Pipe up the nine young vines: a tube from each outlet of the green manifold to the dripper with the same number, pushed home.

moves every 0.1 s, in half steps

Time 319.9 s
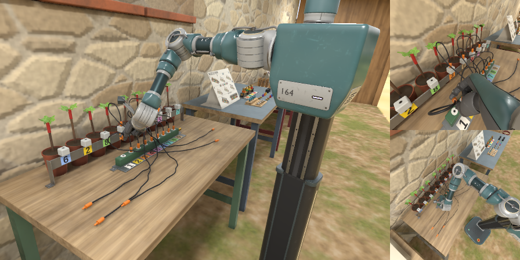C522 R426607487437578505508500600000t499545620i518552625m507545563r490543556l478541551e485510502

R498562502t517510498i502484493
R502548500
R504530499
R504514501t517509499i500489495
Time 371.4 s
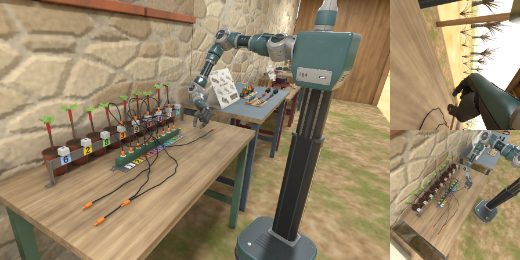C522 R508605532461566436584497446010t515529624i515564625m506544574r490541566l478539560e541502599

B548512500
B552514500
B555515500
B558516500
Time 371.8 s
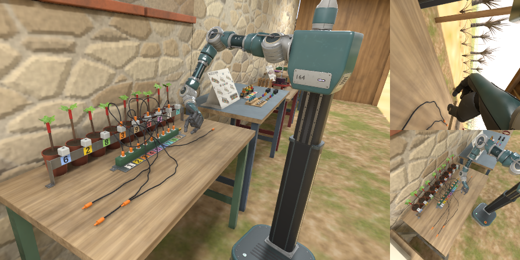C522 R496605510461566436584497446010t515529624i515564625m506544574r490541566l478539560e530502580

B560516500
B563516499
B564517499
B565517500
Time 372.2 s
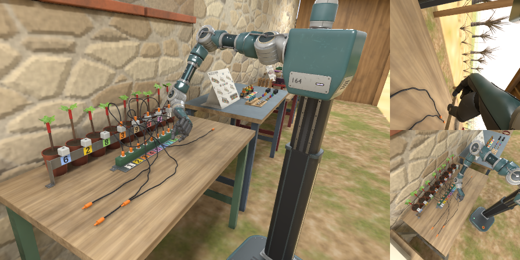C522 R483605486461566436584497445010t515529624i515564625m506544574r490541566l478539560e517502557

B565517500
B564517500
B563517500
B561517500
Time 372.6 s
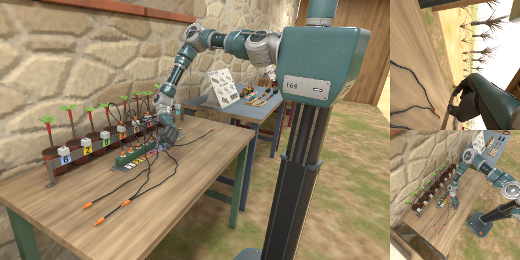C522 R469605462461566436584497445010t515529624i515564625m506544574r490541566l478539560e503502533

B559516500
B555515500
B552513500
B548512500
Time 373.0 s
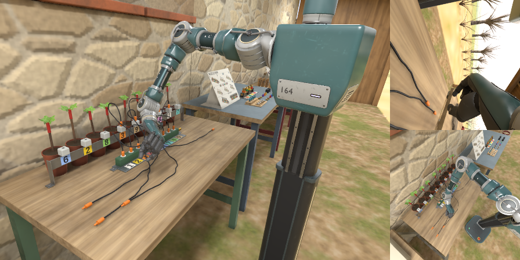C522 R459605443461566436584497445010t515529624i515564625m506544574r490541566l478539560e491502512

B544511499
B539511500
B533509500
B528508500
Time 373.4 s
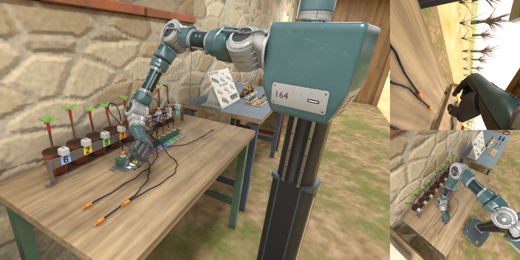C522 R449605427461566436584497445010t515529624i515564625m506544574r490541566l478539560e483502497

B522506500
B516504500
B509502500
hold
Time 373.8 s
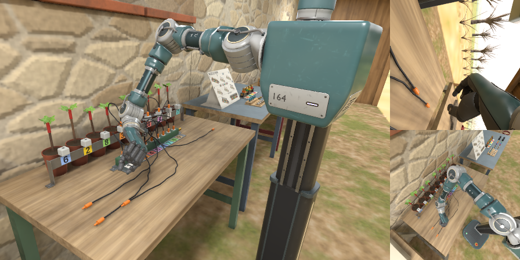C522 R446605422461566436584497445010t515529624i515564625m506544574r490541566l478539560e479502490

hold
hold
hold
hold
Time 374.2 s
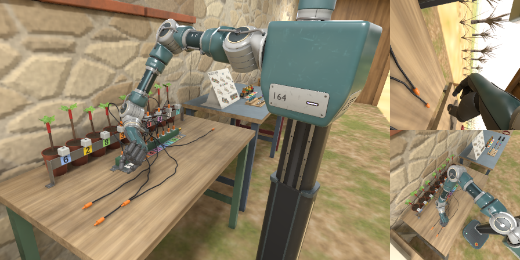C522 R447605423460566436584497445010t515529624i515564625m506544574r490541566l478539560e479502490

hold
hold
hold
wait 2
R502512500t500502500i500498500
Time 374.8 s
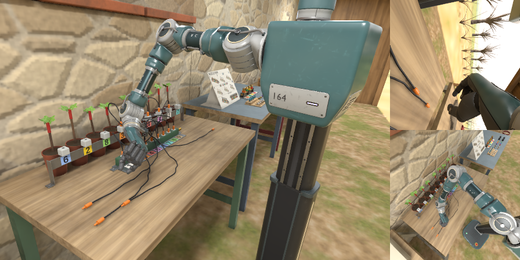C522 R446605422460566436584497445010t515529624i515564625m506544574r490541566l478539560e479502490

R504530499t500504500i500496500
R504554499
R504574499t500504500i500496500
R504584499500498500500t500503500i500496500
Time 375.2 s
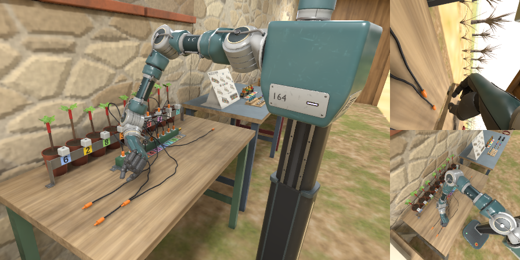C522 R447615422461566436584497445004t515533624i515561625m506544574r490541566l478539560e474509486

R504584499t500503500i500496500
R504572499t500503500
R504554499t500503499i500497499
R504536499t500501500i500499500
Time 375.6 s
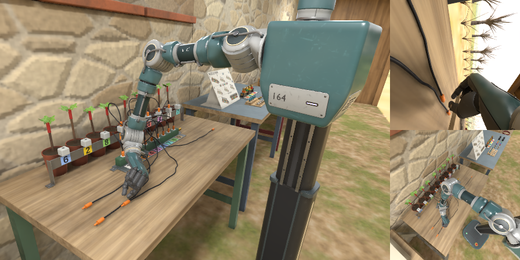C522 R447629422461566436584497446000t515536624i516557625m506544574r490541566l478539560e468520478

R504524499t500501500i500498500
R504516499t501504499i501495499m500500499r500500499l501501499
R502510500t500500501i500501500m500499500r500500501l501500500
Rt500500501
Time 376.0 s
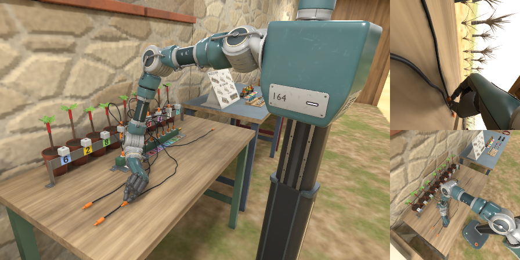C522 R447635422461566436584497446000t515539623i516554625m506544574r490541565l479539559e467524476

R502500502m500500501r500500501
hold
hold
hold
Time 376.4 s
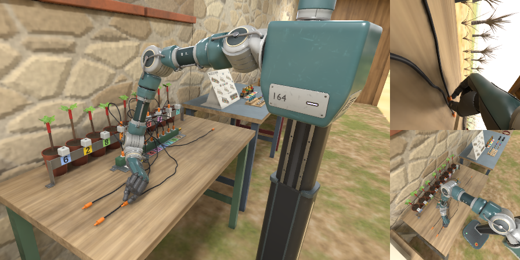C522 R447635422461566436584497446000t515537625i516557625m506544575r490540566l479539560e467524476

hold
R502500500
R500500500
Ri500499501
hold
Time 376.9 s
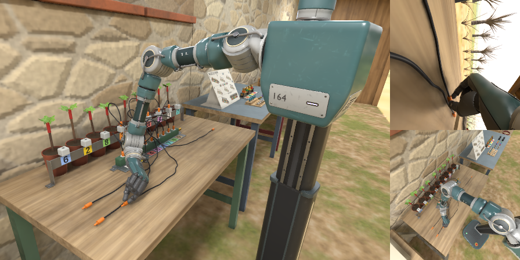C522 R447635422461566436584497446000t515537625i516558626m506544575r490540566l479539560e467524476

R502500500i500498500
hold
Ri500498499
Ri500498499
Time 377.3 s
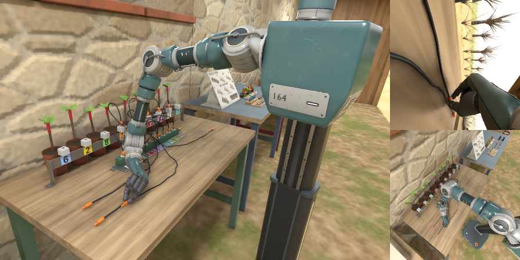C522 R447635422461566436584497446000t515537625i516557626m506544575r490540566l479539560e467524476

hold
hold
R503500495500498500500
R505500487500494500500
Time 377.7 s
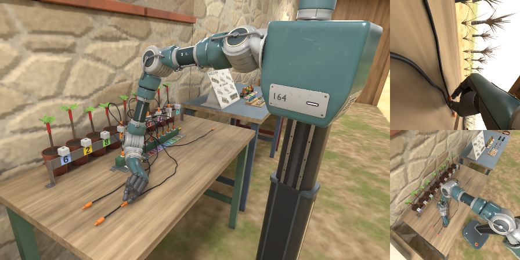C522 R447635422461566436584497446000t515537625i516557626m506544575r490540566l479539560e467524476

R507500476500490500500
R508500468500486500500
R509500463500484500500
R509500465500484500500t501500499
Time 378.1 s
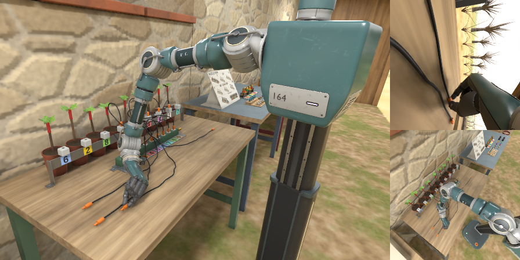C522 R448635417467566433588497453000t514537625i516556625m506544575r490540566l479539560e466525473

R508498470500486500500
R505498476500490500500
R505500485500494500500t501501500
R503500495
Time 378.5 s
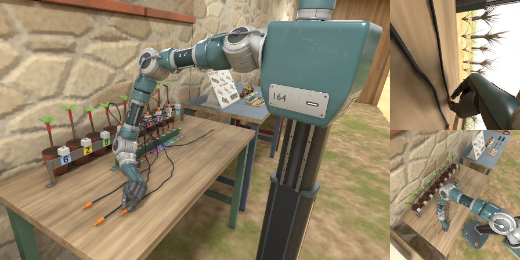C522 R449635411473566430592497461000t515536624i516556625m506544575r490540566l479539560e465526471

Ri500500499
Ri500501500
Rt501499500i500503500
R504490499t501493500i499509500
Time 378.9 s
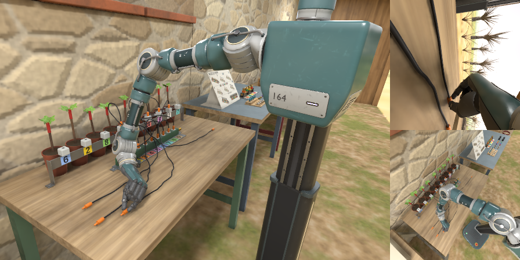C522 R449635411473566430592497462000t515537624i516557625m506544575r490540566l479539560e465526471

R504478501498500500500t501491500
R501462504495500503500t500492500i499506500
R500450508491500504500t499497500
R498452511489500504500
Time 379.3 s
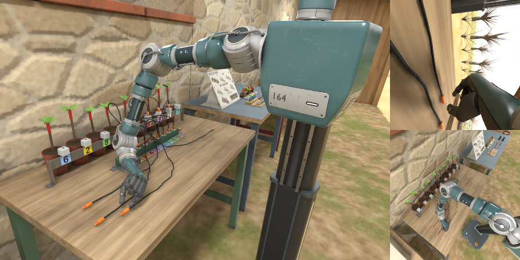C522 R449628412472563428592497462011t515528624i515564625m506544575r490540566l479539560e467522475

R500464508491500504500
R503480504495500503500
hold
R502498500
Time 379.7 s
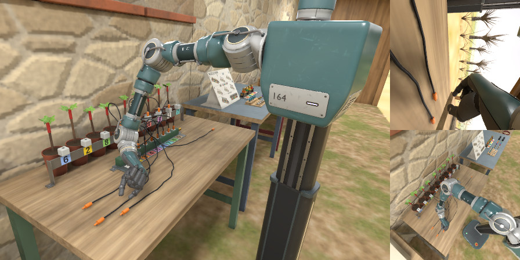C522 R449623413471560425592497462010t515529624i515565625m506544575r490540566l479539560e468519478

hold
hold
R504510499500504500500
R504522497500510500500
